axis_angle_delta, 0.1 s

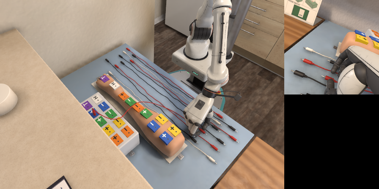R 532 402 2, 2 25 -97, 100 -7 0, 8, tips 24 46 154, 25 88 156, 9 62 105, -14 57 94, -31 56 84. Base. Camera 1013 553 860, -39 -48 -79, -74 67 -3

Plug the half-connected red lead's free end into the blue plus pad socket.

position: 0.0 0.1 -0.2; rotation: 0.19 -0.88 -0.43 0.2; gripper: 0.8; thumb: -0.1 0.0 0.0; index: 0.0 0.0 0.0; middle: 0.0 0.0 0.0; ring: 0.0 0.0 0.0; little: 0.1 0.1 -0.1
